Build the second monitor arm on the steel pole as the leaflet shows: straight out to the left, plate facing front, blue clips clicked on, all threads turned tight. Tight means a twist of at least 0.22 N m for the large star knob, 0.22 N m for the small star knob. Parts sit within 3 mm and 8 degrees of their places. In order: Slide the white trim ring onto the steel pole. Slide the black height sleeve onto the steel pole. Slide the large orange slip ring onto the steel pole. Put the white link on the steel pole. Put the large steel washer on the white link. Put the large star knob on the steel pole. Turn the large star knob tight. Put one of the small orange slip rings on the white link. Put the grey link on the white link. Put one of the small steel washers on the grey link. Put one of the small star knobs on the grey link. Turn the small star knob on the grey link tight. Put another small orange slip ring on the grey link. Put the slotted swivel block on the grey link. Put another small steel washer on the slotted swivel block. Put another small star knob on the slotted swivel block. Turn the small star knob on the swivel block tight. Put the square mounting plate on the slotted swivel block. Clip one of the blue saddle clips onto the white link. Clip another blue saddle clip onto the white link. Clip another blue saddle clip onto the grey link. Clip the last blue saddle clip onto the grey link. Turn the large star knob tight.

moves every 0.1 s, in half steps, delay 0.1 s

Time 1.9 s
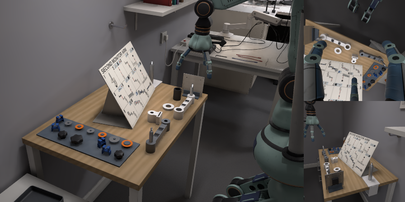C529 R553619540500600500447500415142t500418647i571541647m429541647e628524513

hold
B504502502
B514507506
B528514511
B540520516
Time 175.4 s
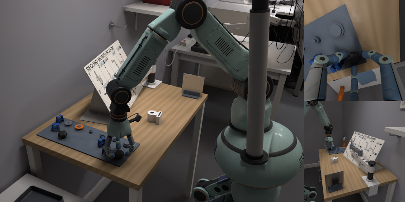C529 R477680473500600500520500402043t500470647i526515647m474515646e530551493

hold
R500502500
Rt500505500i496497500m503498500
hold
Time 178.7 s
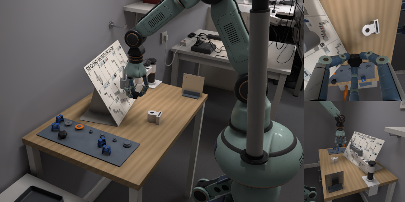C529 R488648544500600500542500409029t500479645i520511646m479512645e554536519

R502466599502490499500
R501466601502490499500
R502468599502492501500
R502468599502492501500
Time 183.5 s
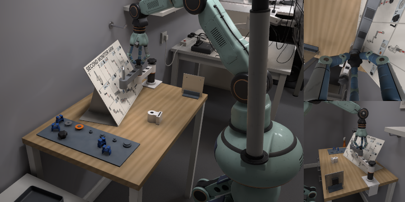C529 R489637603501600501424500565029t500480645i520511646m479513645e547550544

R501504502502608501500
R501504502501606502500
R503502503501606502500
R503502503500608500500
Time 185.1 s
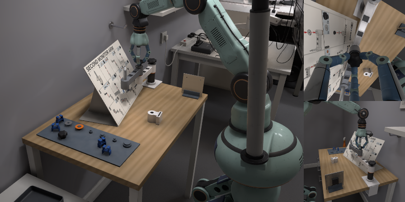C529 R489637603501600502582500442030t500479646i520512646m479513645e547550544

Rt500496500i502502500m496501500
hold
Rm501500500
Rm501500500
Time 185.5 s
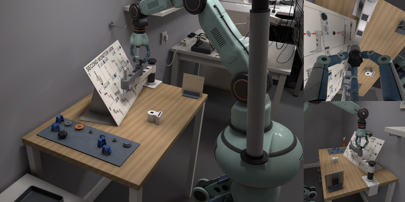C529 R489638603501600502581500441038t500475646i524513646m475514646e547550544

R500500500500492500500i499501499
R500500500500456500500
R500500500500416500500
R500500500498398499500
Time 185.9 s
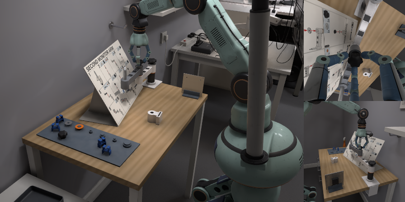C529 R489638603501600502592500461038t500474646i523514646m476514645e547550544

R500500500499396498500t500498500i501500500
R500500500501394498500i501500501
R500500500498394499500t500498501i502500501m499500501
R500500500498396499500t500498501
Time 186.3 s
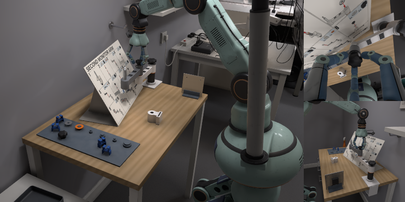C529 R489638603501600502592499538039t500473646i524515646m476514646e547550544

R499500502501394498500m499500501
R500500500501396498500
R500500500499396498500
R500500500498394499500
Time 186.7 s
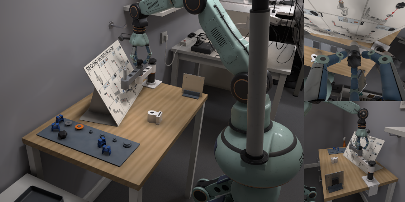C529 R489638603501600502537498593042t500471647i525514646m475514647e547550544

R500500500498396499500
R502500501499394498500
R500500500499394498500m499500500
R500500500499396498500
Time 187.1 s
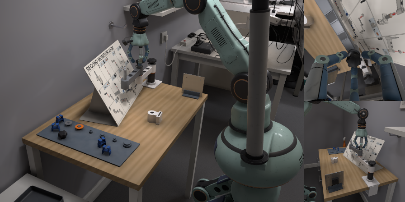C529 R489638603501600502469499595042t500471647i525514646m475514647e547550544

R500500500500396500500
R500500500500396500500
R500500500499396498500
R500500500499396498500
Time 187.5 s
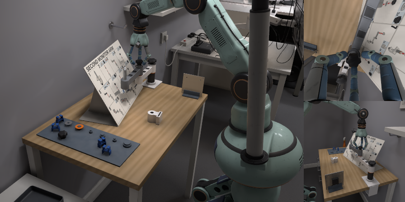C529 R489637603500600502407500536042t500471647i525514646m474514647e547550544

R500500500499394498500
R500500500501396498500
R500500500500396500500
R500500500498396499500
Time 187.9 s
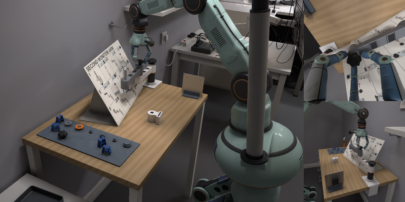C529 R489638603501600502409501458042t500471647i525514646m474514647e548550544

R500500500499396498500
R500500500501396498500
R500500500501394498500
R500500500499396498500
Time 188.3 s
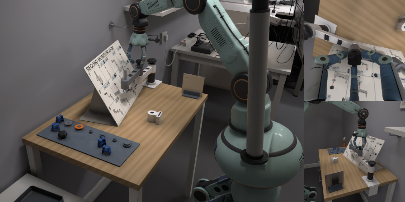C529 R489638603501600502457502410042t500471647i525514646m474514647e547550544

R500500500499396498500
R500502500498396499500
R500500500500402500500
R500500500500440500500
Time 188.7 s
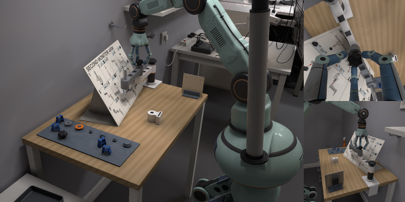C529 R489638603501600501534501406042t500471647i525514646m474514647e547550544

R501500498500478500500
R500500500
Rt500505500i496498500m505498500
hold
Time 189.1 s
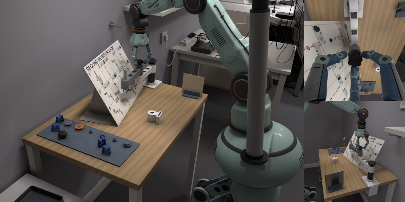C529 R489638603501600502558501419042t500471647i525514646m474514647e548550544

Rt500506500i496498500m505498500
Rt500505500i501500500m505497500
Rt500505500m505497500
Rt500506498i492495497m508496497
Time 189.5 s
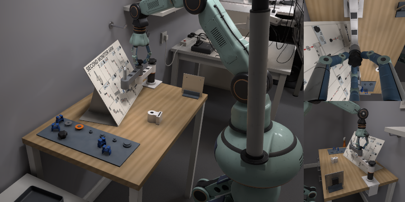C529 R489637603501600502558501419033t500478647i524514647m479512648e547550544

Rt500514493i480489491m517490490
Rt500517491i477487489m521487487
Rt500519490i476486487m524485485
hold
Rm523485486
Ri476487487
hold
R500500500500508500500
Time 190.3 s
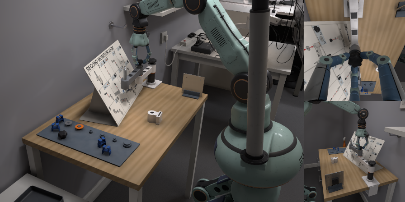C529 R489638603501600502558501419029t500479646i522512646m481512646e547550544

R500500500500544500500
R500500500500584500500
R501500498501602502500
R501500498501606502500t500519490i475486486m524484485
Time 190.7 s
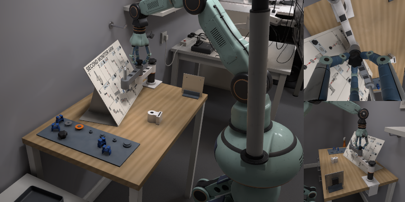C529 R489638603501600502519501402029t500479646i522512646m481511646e547550544

R499498498501604502500t500522488i472484483m527483482
R498498499500604500500t500525486i469483481m530482479
R499498498499604502500t500527485i468483479m531482477
R499498498501606502500
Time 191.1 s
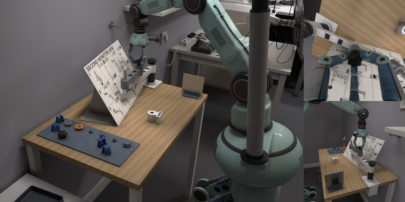C529 R489638603501600502444502417029t500478646i521511646m481510646e547550544

R499498498501604502500
R497498497501606502500
R497498497499606502500
R497498497499604502500
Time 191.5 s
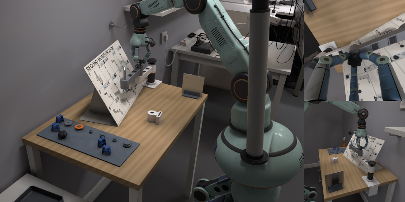C529 R489638603501600502400501492029t500478646i520512646m480510646e548550544

R499498498501606502500
R499498498502604501500
R498498499499604502500
R498498499501606502500i471481480m532482477
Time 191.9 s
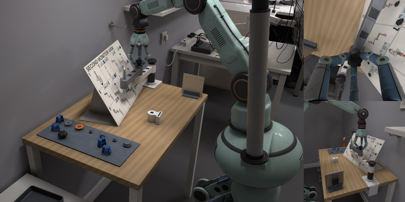C529 R489638603501600501425500566029t500479646i520512646m480510646e547550544

R498498499502604501500
R498498499501604502500
R498498499501604502500
R500498500501604502500
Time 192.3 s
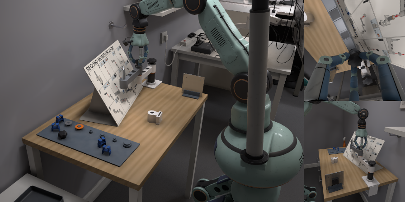C529 R489638603500600502484498599029t500479646i520512646m480510646e547550544

R500498500502606501500
R500498500502606501500
R500498500501604502500
R502498501501604502500
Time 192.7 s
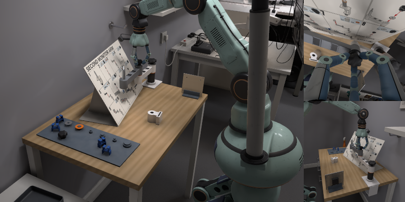C529 R488638603501600502559498580029t500479646i521512646m480510646e547550544

R502498501500604500500
R502498501500604500500
R502498501502606501500
R502498501502606501500
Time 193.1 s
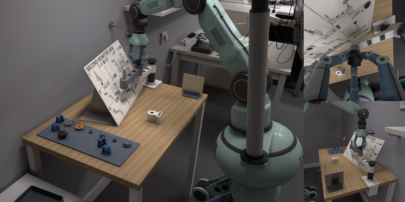C529 R489638603501600501599499514029t500479646i521511646m480510646e547550544

R502498501501604502500
R502498501501598502500t500520489i476486486m525485484
R502498501500560500500t500507497i491495497m509494496
R500498500t500499500i501500500m499501500
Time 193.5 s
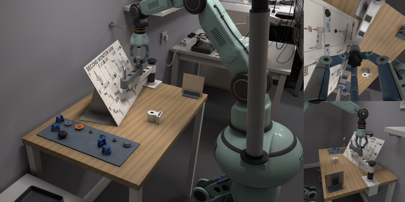C529 R489638603500600502582501443030t500478646i521512646m480510646e547550544

Rt500497500i503501500m498502500
R500498500500500500500t500496500i504502500m497502500
Rt500494500i505503500m496503500
Ri503502500
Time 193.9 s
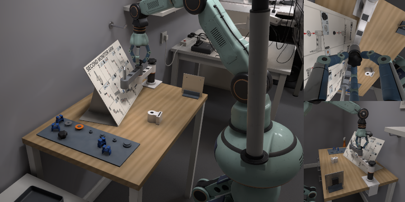C529 R489637603501600501581500442037t500474646i524513646m477512647e547550544

Ri501501500
R501502498500494500500
R501502498501456498500i499500500
R500500500501416498500
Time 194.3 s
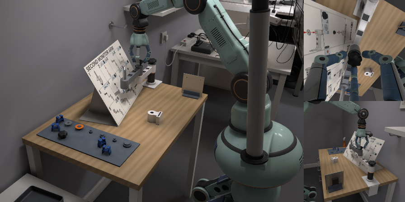C529 R489638603501600502585500447044t500470647i526515646m474514647e547550544

R500500500498400499500
R500500500498398499500
R500500500501396498500
R500500500501396498500
